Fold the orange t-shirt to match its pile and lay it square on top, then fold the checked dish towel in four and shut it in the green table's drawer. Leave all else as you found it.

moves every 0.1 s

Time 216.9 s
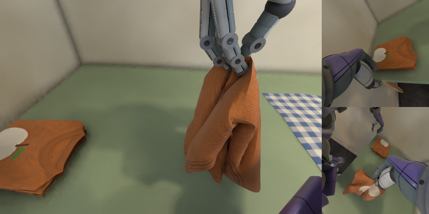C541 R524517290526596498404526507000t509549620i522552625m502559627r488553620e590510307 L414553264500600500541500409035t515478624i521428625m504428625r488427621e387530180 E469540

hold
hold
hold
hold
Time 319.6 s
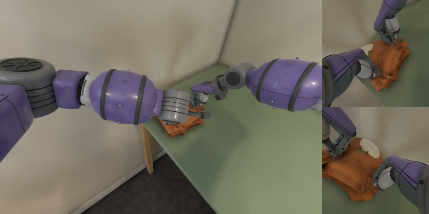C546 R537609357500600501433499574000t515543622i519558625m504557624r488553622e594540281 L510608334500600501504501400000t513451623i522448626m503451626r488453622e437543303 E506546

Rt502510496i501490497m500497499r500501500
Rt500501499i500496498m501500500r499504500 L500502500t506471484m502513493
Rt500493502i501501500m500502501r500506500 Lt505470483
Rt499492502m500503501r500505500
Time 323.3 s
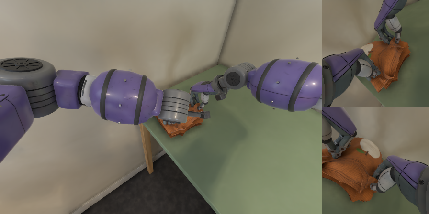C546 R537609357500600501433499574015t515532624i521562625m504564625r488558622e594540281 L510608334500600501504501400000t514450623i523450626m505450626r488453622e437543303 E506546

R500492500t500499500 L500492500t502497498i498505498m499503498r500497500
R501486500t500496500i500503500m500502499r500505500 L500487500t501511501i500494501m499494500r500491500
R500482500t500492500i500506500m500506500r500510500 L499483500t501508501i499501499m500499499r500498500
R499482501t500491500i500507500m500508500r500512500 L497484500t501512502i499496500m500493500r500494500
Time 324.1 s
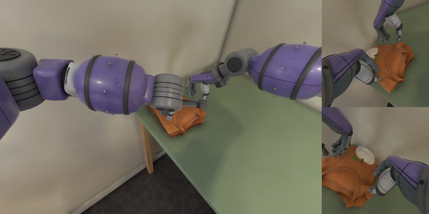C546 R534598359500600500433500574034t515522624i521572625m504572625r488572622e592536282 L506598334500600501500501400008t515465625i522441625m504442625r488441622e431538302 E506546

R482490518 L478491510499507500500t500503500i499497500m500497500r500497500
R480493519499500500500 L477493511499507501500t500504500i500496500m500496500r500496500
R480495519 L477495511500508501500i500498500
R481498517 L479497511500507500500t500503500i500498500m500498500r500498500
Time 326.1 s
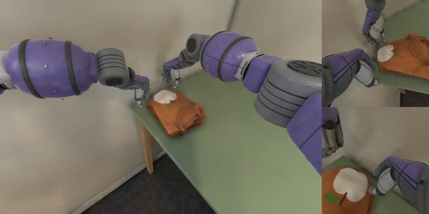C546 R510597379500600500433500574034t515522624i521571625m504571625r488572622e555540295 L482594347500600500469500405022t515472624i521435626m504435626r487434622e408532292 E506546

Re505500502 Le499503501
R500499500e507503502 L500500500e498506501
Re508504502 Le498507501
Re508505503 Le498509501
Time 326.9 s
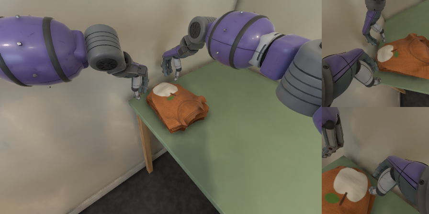C546 R509584376500600500433500574034t515522624i521571625m504571625r488572622e561531294 L482580344500600500469500405022t515472624i521435626m504435626r487434622e406526289 E506546

Re505508502 Le499511501
Re505508502 Le499511501
Re505509502 Le499512502
Re504510502 Le499513502
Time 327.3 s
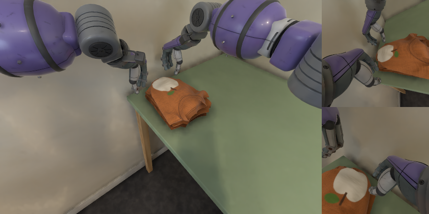C546 R509575374500600500433500574034t515522624i521571625m504571625r488572622e563526293 L482572342500600500469500405022t515472624i521435626m504435626r487434622e405522288 E506546

Re503510502 Le499512502
Re503508502 Le500510502
R500501500e503509502 Le500511502
Re503509502 L500501500e500512502
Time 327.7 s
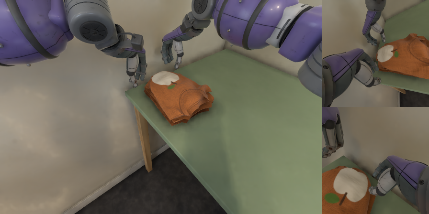C546 R509567372500600500433500574034t515522624i521571625m504571625r488572622e564522292 L482564341500600500469500405022t515472624i521435626m504435626r487434622e405519287 E506546

Re503509502 Le500512502
R500501500e502508502 Le500510502
Re501507502 L500500500e500508502
hold
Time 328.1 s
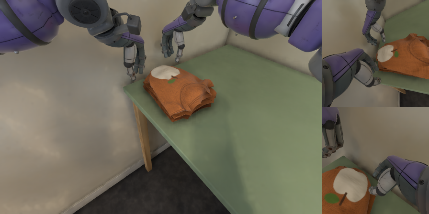C546 R509561371500600500433500574034t515522624i521571625m504571625r488572622e565518291 L482558339500600500469500405022t515472624i521435626m504435626r487434622e405517286 E506546

Re500503501 L500501500e500503501
hold
hold
hold
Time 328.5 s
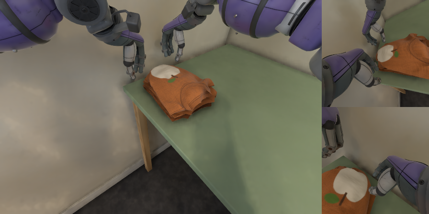C546 R509560371500600500433500574034t515522624i521571625m504571625r488572622e565518291 L482557339500600500469500405022t515472624i521435626m504435626r487434622e405517286 E506546

hold
L501501502500498500500i500499500m500499500r500499500
R500502501500501500500 L501501504500496500500t500501500m500498500
L501501506500493500500i500499500
R500502501500501500500i500501500m500501500 L502502508500490500500t500502500i500498500r500499500
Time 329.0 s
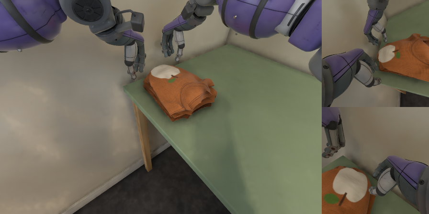C546 R509560371500600500433500575034t515522624i521571625m504571625r488572622e565519291 L482557340500600500475500403024t514472624i521434626m504433626r487433622e406517287 E506546

R501502501 L502502510500488500500
R501503501500501500500 L503503511500487500500t501502500m500499500r500498500
R500503501500502499500 L503504511500487500500i500499500
R499503501 L503504510500487500500t500502500i500499500m500498500r500498500
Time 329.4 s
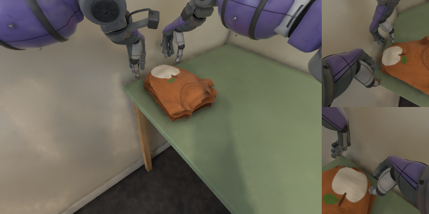C546 R509561371500600500435500576035t515522624i521572625m504572625r488572622e565519291 L483558344500600500492500400027t515474625i521432626m504432626r487431622e411516290 E506546

R499503501 L503505510500487500500t500501500
R500504501500501500500t500499500i500501500m500501500r500501500 L504505510501487500500t500501500i500499500
R500504501 L505506510500487500500t500501500i500499500m500499500e516497508
R500504500500501500500 L504506510500487500500t500502500i500498500m500499500r500499500
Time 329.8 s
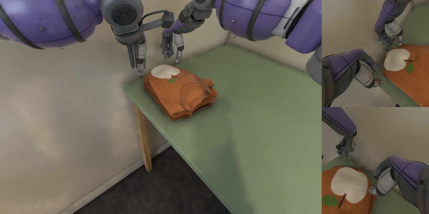C546 R509562372501600500436501577036t515521624i521573625m504572625r488573622e564519292 L485560349500600500511499401030t515476624i521431626m504431626r487430622e417516294 E506546

R499504500499501499500 L504508510499487500500
R499504501t500499500 L504510510498487500500m500499500r500498500
R498504501498501498500 L504511510498488500500
R499504501498501498500 L504510508498490499500
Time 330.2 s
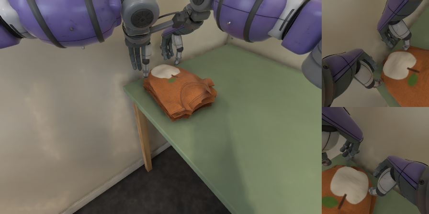C546 R509564372502600498437503577037t515521624i521573625m504573625r488573622e562520292 L486564353501600497529497404033t515477624i521429626m504429626r487428622e424517297 E506546

R499503501 L503509506498492499500
R499503500499500499500 L502506504498494499500
L502504503499497500500
hold
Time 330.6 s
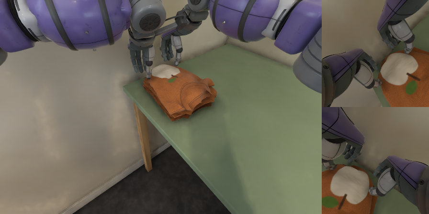C546 R508565372503600495437506577037t515521624i521573625m504573625r488573622e560520292 L487566354502600496537495407033t515477624i521429626m504429626r487428622e427518298 E506546

L500500500
R500500501
hold
hold
R500501500 L500501500
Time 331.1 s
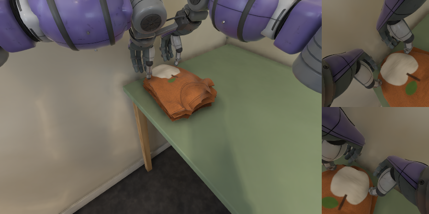C546 R508565372504600495437506577037t515521624i521573625m504573625r488573622e560520292 L487566354502600496537495407033t515477624i521429626m504429626r487428622e428518298 E506546

R500506500 L500506500
R500511501 L500513500
R500514501 L500517500
R500513500 L500516500
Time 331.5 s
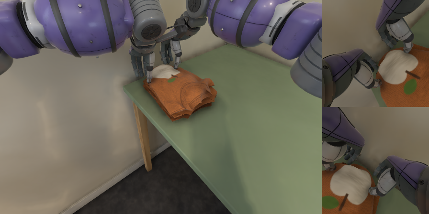C546 R508569372504600496437505578037t515521624i521573625m504573625r488573622e560522293 L487571354502600495537495407033t515477624i521429626m504429626r487428622e428521299 E506546

R500509500 L500511500
R500505500500500500500 L500506500
R500503501 L500505500
L500504500
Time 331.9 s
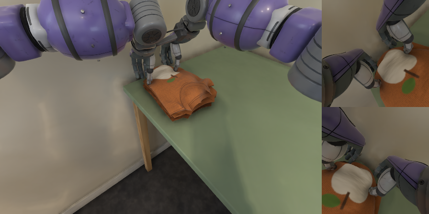C546 R508571372504600495437506577037t515521624i521573625m504573625r488573622e560523293 L487572355502600495537495407032t514477624i521429626m504429626r487428622e428522299 E506546

L499503500
R500502501t500500501 Lt502501501
hold
R500502501 L500502500
Lt502502500
R500502501
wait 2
Rt500499499
hold
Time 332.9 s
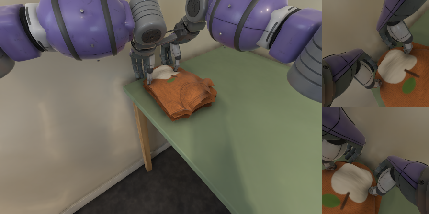C546 R508571372504600495437506577037t515521625i521573625m504573625r488573622e560523293 L487572354502600496537495407033t515477624i521429626m504429626r487428622e428522299 E506546

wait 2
Lt502502501
Rr500498500 Lt501500501i500501500m500501500r500503500
R501502500t501506500i500497500m500498500r500494500 Lt501495499i500504499m500502499r500508500
Rt500503500m500497500r500498500 L501502499t500498500i500502500m500502500r500503500
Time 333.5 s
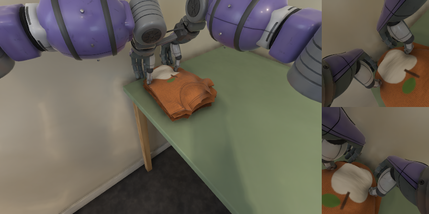C546 R508571372504600495437507577037t515520624i521573625m504573625r488572622e560523293 L487572354502600496537495407032t515477624i521430626m504430626r487430622e428522299 E506546

R501502500t500504500m500498500r500496500 Lt501495499i500503499m500502499r500505499
R501501500t501511498i500494499m500496499r500496500 L500502499t501489498i499505499m500503499
R501501500t502518496i500490498m500494499 L500502499t501494499i500503499m500502499r500503500
R502501500t502518495i500490497m500494498r500497500 L500501499t501494499i500502500m500501500
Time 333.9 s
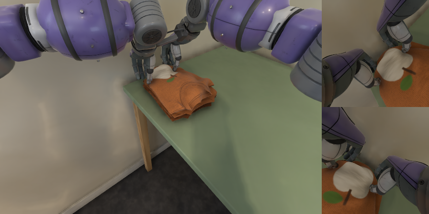C546 R509572371504600495437506577024t515528623i521567625m504568625r488566622e561523293 L488572354502600495537495407023t515472623i521435624m504433624r487436621e428522299 E506546

R501502500t501513496i500492498m500494499r500497500 L500501500t501494499i500502500m500501500r500501500
R501502499t500508498i500495499r500496500 L500502500t501493499i500503500m500502500
Ri500496500m500497500 L500502499t501492498i500504499m500503500r500501500
R501501499t500505499i499495499m500497500r500497500 Lt502491498i500504499m500503500r500502500
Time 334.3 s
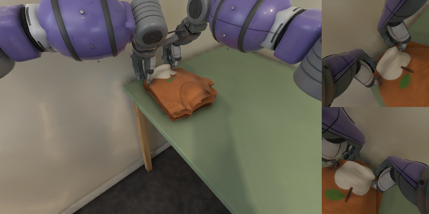C546 R509572371504600495437506577003t516542620i521560623m504561624r488562622e562523293 L488572353501600496537495407016t515468623i521438624m504435624r487437622e428522299 E506546

Rt500505499i499494499m500496500r500497500 L500501500t502491498i500504499m500503500r500502500
R501501500t501507498i500493498m500496499r500497500 L500501500t501491498i500504499r500502500
R501502499m500496499r500497500 L500501499t501491498i500505499m500503499r500502500
R502502499t501508497i500492498m500496499r500497500 L500502499t501492497i500505499m500503499r500502500
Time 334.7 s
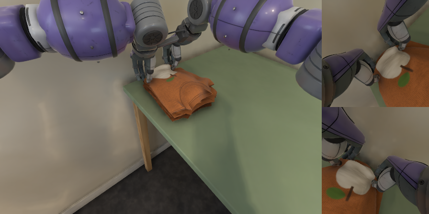C546 R510572370504600495437506578002t516542621i521559624m504559624r488558622e563523292 L488573353501600496537495407006t515461622i521441624m504438624r487440622e428522299 E506546

R502502499i499491498 L500501499t501491497i499506499m500504499r500502500
Rt500509497r500498500 L500502499t501491497i499506498r500502500
R501502499i499490497m501496499 Lt501491497i499507498m500503499r500502500
R501502499t501510497r500498500 L500502499t501491497i500508498r500502500
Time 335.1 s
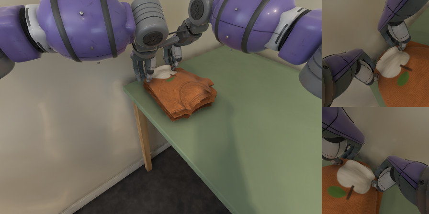C546 R510572370504600495437506578000t516542621i520559625m504557624r488555622e564523292 L488573352502600496537496407002t515458621i520442624m504441624r487442622e428522299 E506546

Lm500503500r500502500
R501502500t501511496i500489496m500496499r500498500 Lt501491497
Lt501490496i500509497m500504499r500502500
Rm500495498 L500502499
R501502500t501511496 Lt501489496
Ri499488496 L500501500i499509497
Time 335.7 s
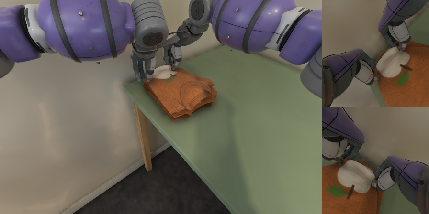C546 R510572370504600495437506578000t516543622i521559625m504556625r488553622e565523292 L488572352501600496537496407000t516458622i521442625m504442624r487445622e428522299 E506546

Rr500499500 Lm500504499
Rt501512495 L500502500i499510497r500501500
Rm500495498 Lt501489496
Lt501488496r500501500
Li499511496m501504498r500501500
hold
Lt501487495m501505498r500501500
Ri500487496
Lm500505498
hold
R501501500t501513495m500495498r500499500 L500501500
R501500501 L500500500
